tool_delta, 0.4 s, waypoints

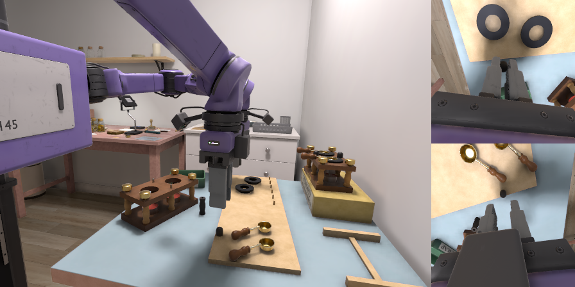R 13 178 397, 0 100 0, -29 0 -96, 24. L 62 190 671, 0 100 0, -43 0 -90, 12. Base. Camera 263, 0 20 98, 100 -2 0

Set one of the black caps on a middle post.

R500500500 L428639461500499445488 B500500500
